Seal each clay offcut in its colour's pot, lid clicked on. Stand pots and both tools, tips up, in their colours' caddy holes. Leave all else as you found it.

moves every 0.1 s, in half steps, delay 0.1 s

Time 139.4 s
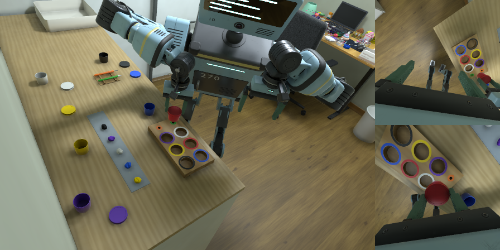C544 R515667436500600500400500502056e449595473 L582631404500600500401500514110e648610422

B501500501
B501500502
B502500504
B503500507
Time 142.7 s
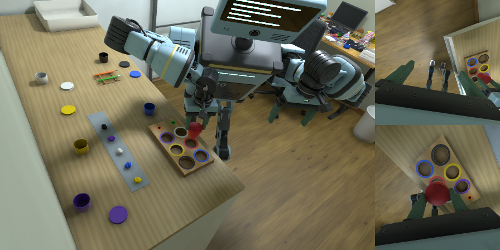C544 R535668416500600500402500482056e463596439 L607631398500600500400500495110e669610428

R502558510
R502568510500498500500
R502566510
R500552506e506528482
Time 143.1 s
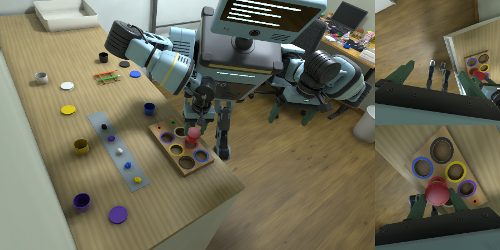C544 R535679418500600500402500482056e465599436 L607631398500600500400500495110e669610428

R500538502
R500526500500500500510
R500514500500500500509
hold
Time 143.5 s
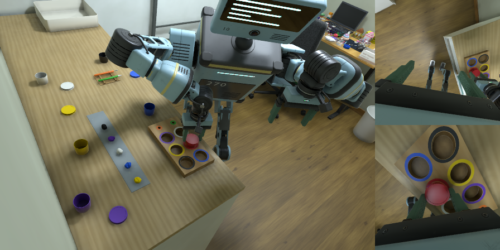C544 R535688419500600500402500481062e466603433 L607631398500600500400500495110e669610428

hold
hold
hold
R498482498
R490466490
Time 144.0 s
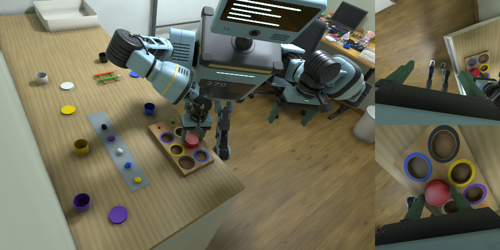C544 R535688419500600500402500481065e466603433 L607631398500600500400500495110e669610428

R468466468500502500500
R444480444
R430490430500504500500
R426496428500506500478e464524522
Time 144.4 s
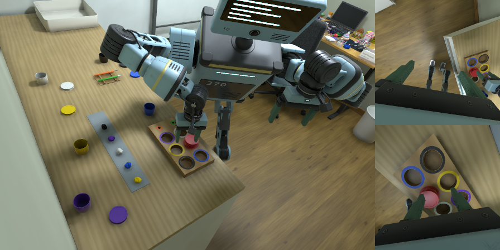C544 R527682410500600500402500483065e460602438 L607631398500600500400500495110e669610428

R426498428e470524518
R426500426500504500500e478520512
R426498426500506502500e486516506
R426500426
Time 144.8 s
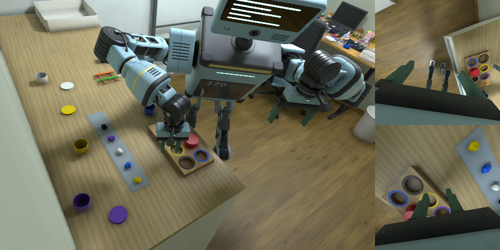C544 R510682394501600500401501486043e453607442 L607631398500600500400500495110e669610428

R426504426500504500500
R428504426498504500500
R434508432498504500500
R442514440
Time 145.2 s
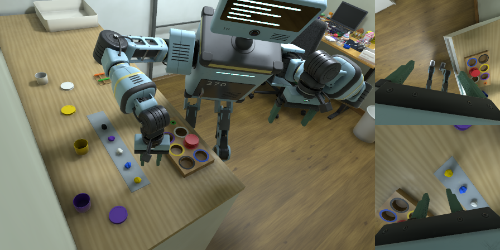C544 R494683379501600500401501489043e453610442 L607631398500600500400500495110e669610428

R460518460500502502500
R480518480
R494512492
hold
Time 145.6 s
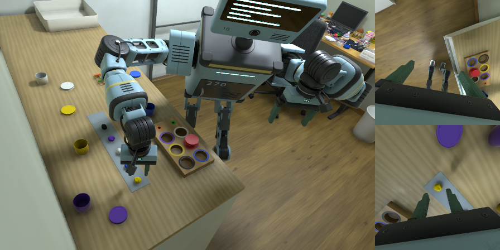C544 R487686371500600501400500491043e455613438 L607631398500600500400500495110e669610428

hold
hold
R500512500
R500528500
R500540502
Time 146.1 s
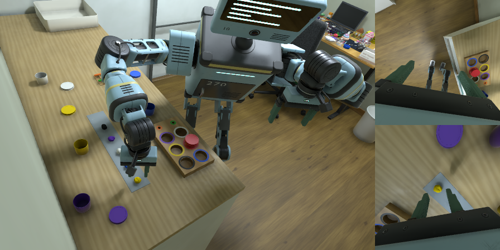C544 R487689371500600500400500490043e455614438 L607631398500600500400500495110e669610428

R500544500
R498536500
R500522500
R500510500
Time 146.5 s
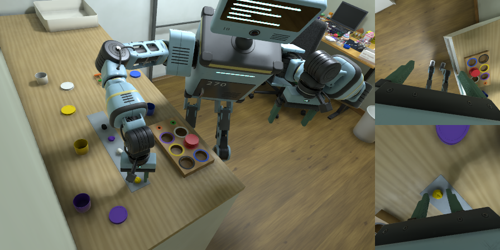C544 R487696371500600500400500490043e455617437 L607631398500600500400500495110e669610428

hold
hold
R500500500500500500469
hold
hold
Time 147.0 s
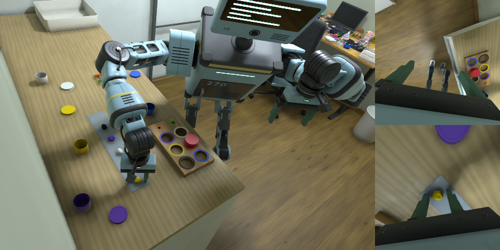C544 R487697371500600500400500490043e455617437 L607631398500600500400500495110e669610428

hold
hold
R500500500500500500493
hold
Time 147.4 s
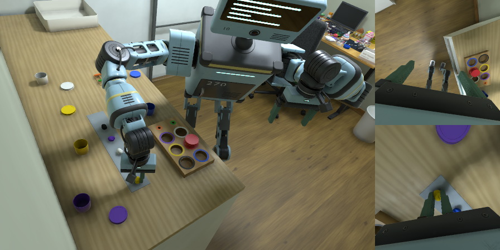C544 R487697371500600500400500490016e455617437 L607631398500600500400500495110e669610428

R500502500500500500496
hold
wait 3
R500482500
R496460502
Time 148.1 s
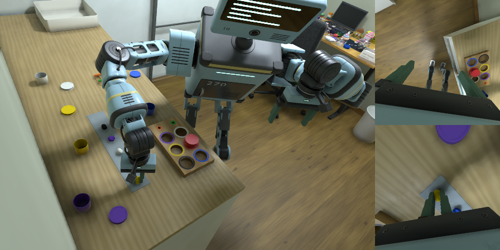C544 R487697371500600500400500490013e455617437 L607631398500600500400500495110e669610428

R478440510
R458434522e466488540
R436446532e456494552
R418464540e452500560
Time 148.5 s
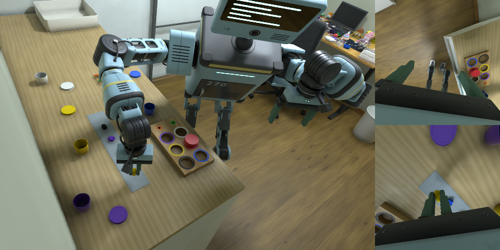C544 R480684374500600500400500490013e449613445 L607631398500600500400500495110e669610428

R410480542e450510566
R408494544
R406498544
R408500544
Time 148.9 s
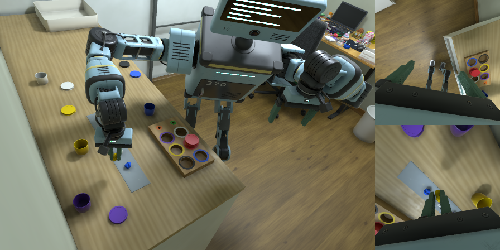C544 R461680384500600500400500490013e439617459 L607631398500600500400500495110e669610428

R408500544
R408500544
R414500542
R426500536
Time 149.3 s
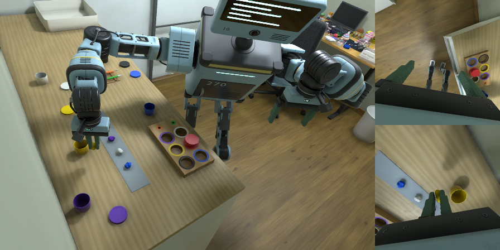C544 R443680392500600500400500490013e433621468 L607631398500600500400500495110e669610428

R446500526
R466500516
R484500508
R496500502500500500500
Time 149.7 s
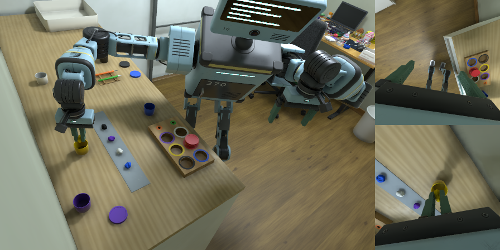C544 R431680398500600500400500490012e431625475 L607631398500600500400500495110e669610428

hold
hold
R500514502
R500528506500500500496
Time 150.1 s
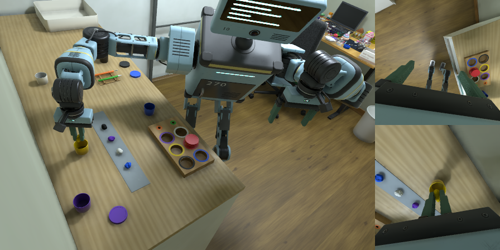C544 R430681398500600500400500490012e431625475 L607631398500600500400500495110e669610428

R500538506500500500508
R500540504
R500534502
R500524500500500500510
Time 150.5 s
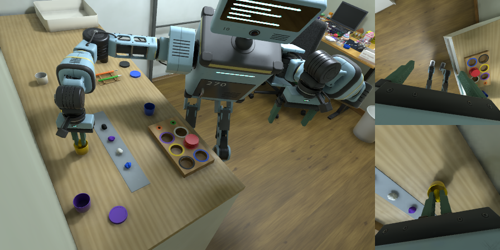C544 R430689400500600500400500490013e430627476 L607631398500600500400500495110e669610428

R500512500500500500508
hold
hold
R500506500500500500492
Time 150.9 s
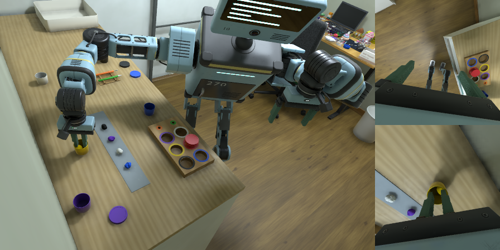C544 R430690400500600500400500490019e430627476 L607631398500600500400500495110e669610428

hold
R500502500500500500503
hold
hold
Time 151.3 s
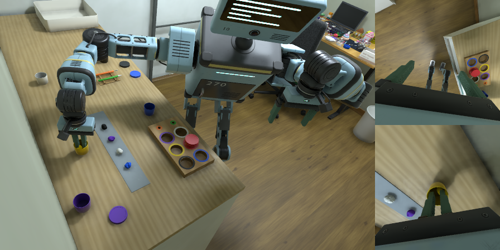C544 R430691400500600500400500490014e430627476 L607631398500600500400500495110e669610428

hold
hold
R500498500
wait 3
R498480500
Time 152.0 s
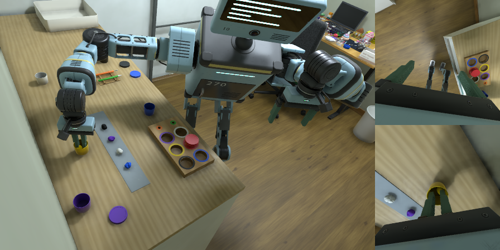C544 R430691400500600500400500490014e430627476 L607631398500600500400500495110e669610428

R492460504500502500500
R464456518496508500500
R432466534492512502500
R412480546488518502500
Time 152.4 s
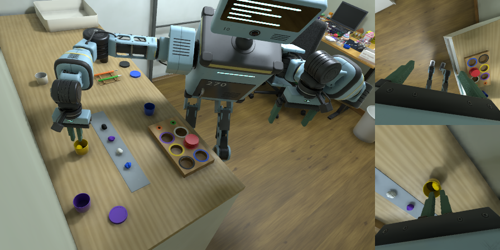C544 R425683402499600498400499494014e430628479 L607631398500600500400500495110e669610428

R408492552486520504540
R414500560486522504540
R426502570486522504540e502562572
R444500584486522502536e508564578
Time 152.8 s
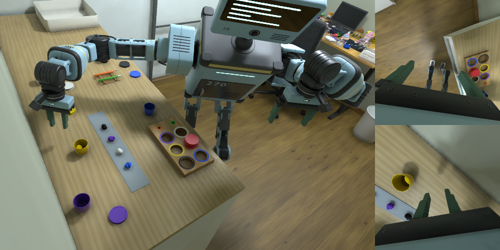C544 R404682416496599486401497511051e428643496 L607631398500600500400500495110e669610428

R462500596486522502500
R484502600484522502500
R498504602484522500500
R506510594488516500500e540558584
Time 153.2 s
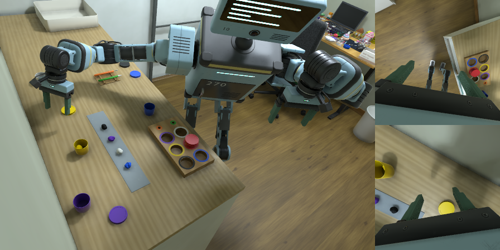C544 R400682435492597477403498526072e432656510 L607631398500600500400500495110e669610428

R508518582492512500500e536530580
R506522554e526512558
R502522526e514506530
R502516508
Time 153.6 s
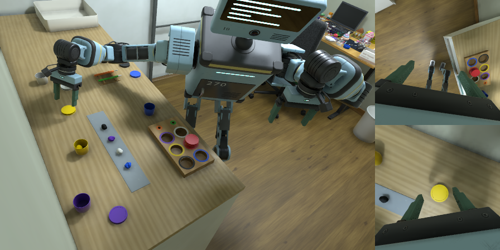C544 R401686450490595472406500533072e440664527 L607631398500600500400500495110e669610428

hold
hold
R500500500
R500502500
R500514500
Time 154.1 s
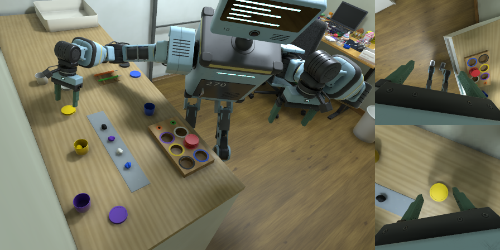C544 R401687451490596472406500533072e440665528 L607631398500600500400500495110e669610428

R498526500
R498538500
R498544500
R500536500
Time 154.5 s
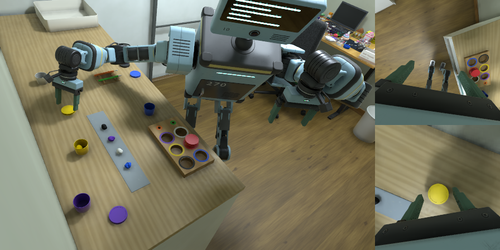C544 R401693451490596473406500533072e441666528 L607631398500600500400500495110e669610428

R500522500
R500510500
R500504500
hold
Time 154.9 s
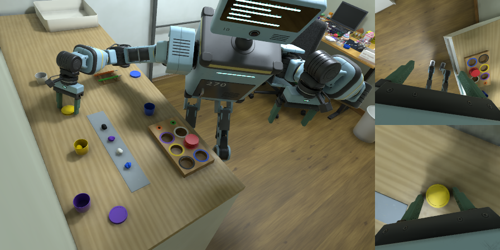C544 R401697451490596472406500533072e442668529 L607631398500600500400500495110e669610428

R500500500500500500472
hold
hold
hold
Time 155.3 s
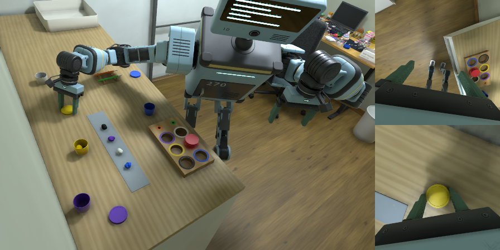C544 R401697451490596472406500533056e442668529 L607631398500600500400500495110e669610428

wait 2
R500482500
R502460496
R510438482
R520428466
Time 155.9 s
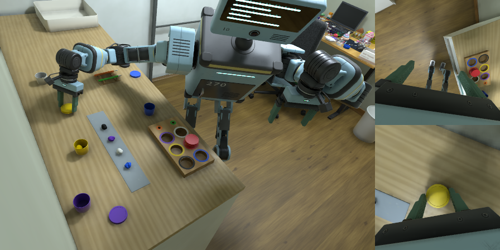C544 R401692450490596472406500533056e440666527 L607631398500600500400500495110e669610428

R532438446
R540454430
R546472418
R550484412
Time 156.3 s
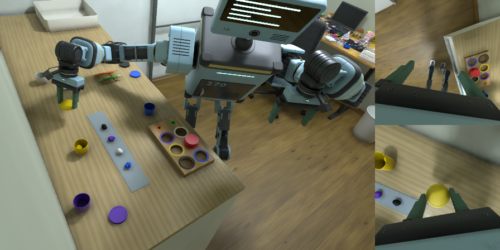C544 R407680440490596473406500533056e436661520 L607631398500600500400500495110e669610428

R550494412
R550498412498500500500
R550500412
R548500414
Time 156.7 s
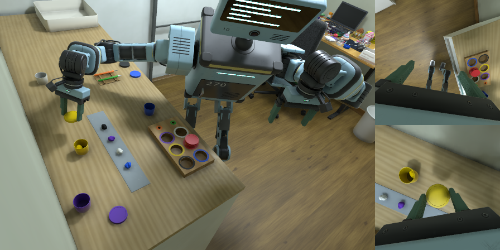C544 R418678420490596473406500533056e430652507 L607631398500600500400500495110e668610428

R546498420
R540498430
R530500450
R518500470
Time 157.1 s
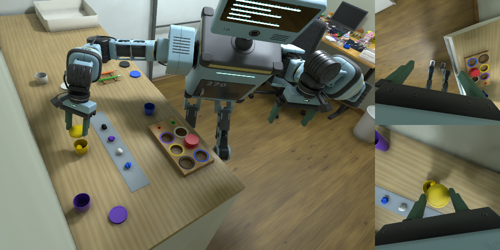C544 R429678402490596473406500533056e428639491 L607631398500600500400500495110e669610428

R508500486
hold
hold
R500518498
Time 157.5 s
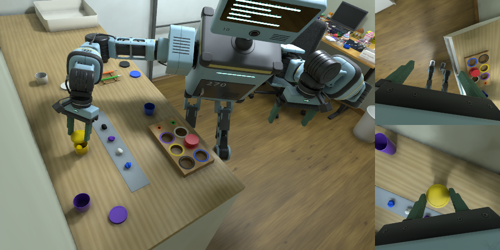C544 R430679399490596472406500533056e428637490 L607631398500600500400500495110e669610428

R500536498
R500544498
R500540500
R500532500
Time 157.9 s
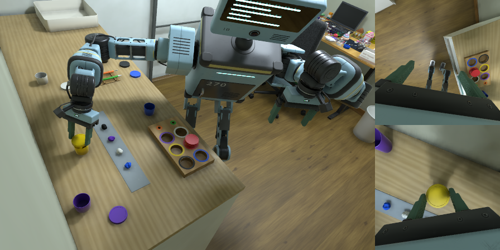C544 R430685399490596472406500533056e428638490 L607631398500600500400500495110e669610428

R500526500
R500520500
R500524500
R500524500
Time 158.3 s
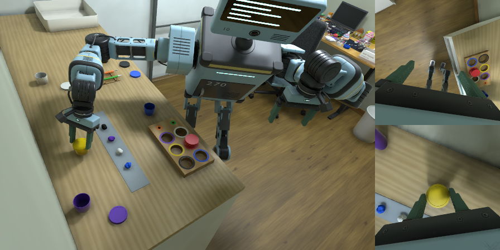C544 R430689399490595471406500533056e428638490 L607631398500600500400500495110e668610428

hold
hold
R500500502
R502476502
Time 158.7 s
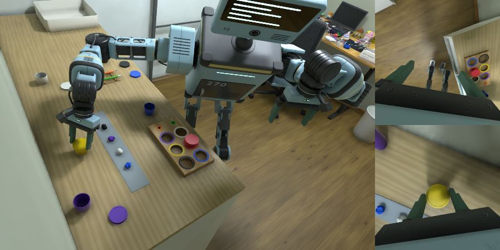C544 R430689398490595471406500533056e428639490 L607631398500600500400500495110e669611428

R520444502500502500500
R544422504500506500500
R570434508500508500500
R592458508502508500500
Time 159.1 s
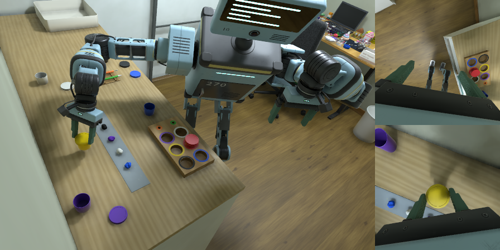C544 R435679399490595472406500535056e428637489 L607631398500600500400500495110e669611428

R604480508502508500500
R608492510500508500500
R608498510500510498500
R608500510500510498500e512456450
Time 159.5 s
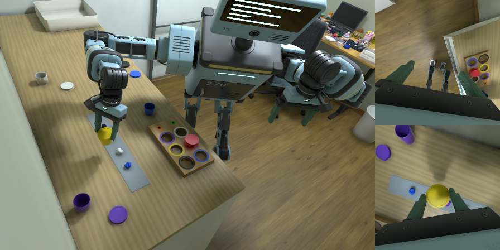C544 R456673401487595473409499541056e429631484 L607631398500600500400500495110e668610428

R610502510500510498500e518454442
R610502510500510500500e526448432
R610500508500508500500
R610500508500508498500
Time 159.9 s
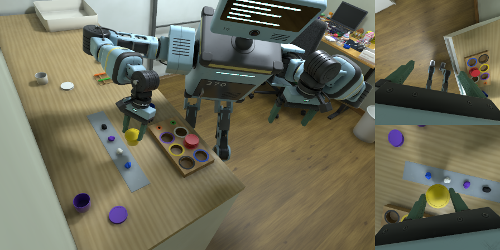C544 R480673403485595474412499548056e433620471 L607631398500600500400500495110e669610428

R608500510500510498500
R608500510500508498500e564450418
R602500508500506498500e572458422
R592500508500506498500e572464432
